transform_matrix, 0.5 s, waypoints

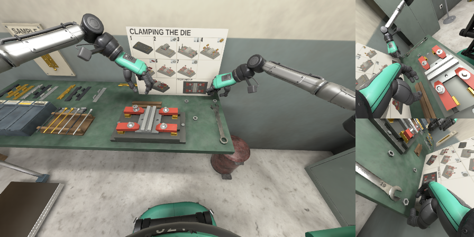R 618 -258 30, 25 -6 -97, 22 97 0, 18, tips 17 24 107, 17 70 108, 6 44 74, -10 40 66, -22 39 60. L 556 101 133, 1 0 -100, 12 99 0, 31, tips 15 -23 125, 24 -69 125, 7 -69 125, -10 -40 66, -21 -39 59. Base. Camera 143 -8 427, 64 -7 -76, -9 -100 1
right matrix: -0.942 0.223 0.251 0.618 0.215 0.975 -0.060 -0.258 -0.258 -0.002 -0.966 0.030; gripper: 0.018; thumb: 0.017 0.024 0.107; index: 0.017 0.070 0.108; middle: 0.006 0.044 0.074; ring: -0.010 0.040 0.066; little: -0.022 0.039 0.060
left matrix: -0.992 0.124 0.012 0.556 0.124 0.992 0.000 0.101 -0.012 0.002 -1.000 0.133; gripper: 0.031; thumb: 0.015 -0.023 0.125; index: 0.024 -0.069 0.125; middle: 0.007 -0.069 0.125; ring: -0.010 -0.040 0.066; little: -0.021 -0.039 0.059
base: 0.000 0.000 0.000

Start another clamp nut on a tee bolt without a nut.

right matrix: -0.800 0.560 0.215 0.611 0.540 0.829 -0.148 -0.256 -0.261 -0.002 -0.965 -0.005; thumb: 0.017 0.023 0.107; index: 0.017 0.071 0.108; middle: 0.006 0.043 0.074; little: -0.021 0.039 0.060
left thumb: 0.015 -0.023 0.124; index: 0.024 -0.070 0.125
